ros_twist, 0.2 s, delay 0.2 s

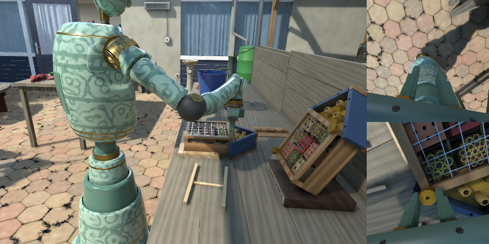R 458 -377 112, -1 -1 -100, 69 72 -1, 27. L 343 330 162, 0 -1 -100, 54 -84 1, 29. Base. Camera -208 -1124 514, 47 82 -34, 87 -49 1

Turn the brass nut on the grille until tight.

right_twist: {linear: {x: -0.002, y: -0.001, z: 0.000}, angular: {x: -0.02, y: -0.02, z: -1.97}}
right_gripper: {position: 0.021}
left_twist: {linear: {x: 0.000, y: 0.000, z: 0.000}, angular: {x: 0.00, y: 0.00, z: 0.00}}
left_gripper: {position: 0.029}
cmd_vel: {linear: {x: 0.000, y: 0.000}, angular: {z: 0.00}}
